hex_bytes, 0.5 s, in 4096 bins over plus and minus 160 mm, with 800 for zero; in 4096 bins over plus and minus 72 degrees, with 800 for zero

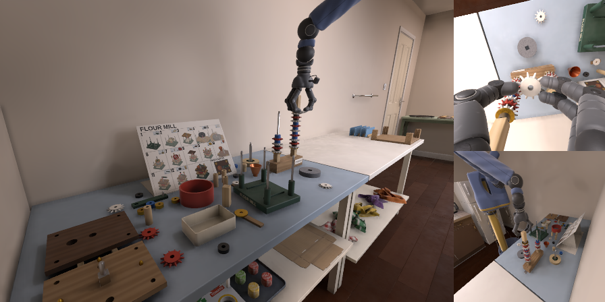R 361 74 1021, 0 100 0, -91 0 -42, 36, tips 0 -30 159, 15 28 160, -15 28 160. Base. Camera 376, 0 25 97, 100 1 0

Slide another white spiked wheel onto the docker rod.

5A4BBD5418037F979CDE1800800800800800800800800800800800800
